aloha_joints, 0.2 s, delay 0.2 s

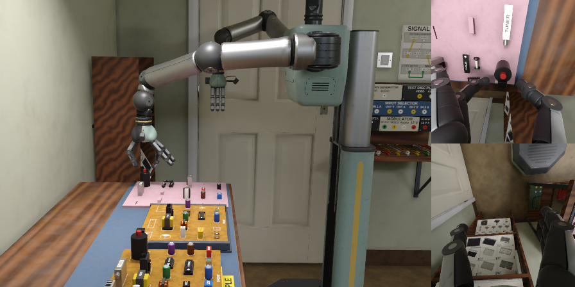R joints -18 119 14 128 -69 18 49, 390 -396 1023, 0 0 -100, 0 100 0, 126, tips 0 -75 145, 23 74 147, 0 74 147, -23 74 147. L joints 89 -3 -117 41 -70 19 -42, 661 51 853, 0 0 -100, 100 1 0, 48, tips 0 33 145, 23 -99 132, 0 -32 146, -23 -103 129. Torso joints 749. Base. Camera 410 1599 1237, -1 -98 -19, -100 0 1
[1.546, -0.051, -2.048, 0.718, -1.220, 0.334, -0.729, 0.38, 0.000, 0.033, 0.145, 0.023, -0.099, 0.132, 0.000, -0.032, 0.146, -0.023, -0.103, 0.129, -0.310, 2.070, 0.253, 2.232, -1.196, 0.310, 0.863, 1.00, 0.000, -0.075, 0.145, 0.023, 0.074, 0.147, 0.000, 0.074, 0.147, -0.023, 0.074, 0.147, 0.749, 0.000, 0.000, 0.000]

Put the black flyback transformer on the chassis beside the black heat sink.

[1.509, -0.071, -2.070, 0.671, -1.194, 0.338, -0.742, 0.38, 0.000, 0.033, 0.145, 0.023, -0.103, 0.129, 0.000, -0.032, 0.146, -0.023, -0.103, 0.129, -0.310, 2.069, 0.253, 2.232, -1.196, 0.310, 0.863, 1.00, 0.000, -0.075, 0.145, 0.023, 0.074, 0.147, 0.000, 0.074, 0.147, -0.023, 0.074, 0.147, 0.749, 0.000, 0.000, 0.000]
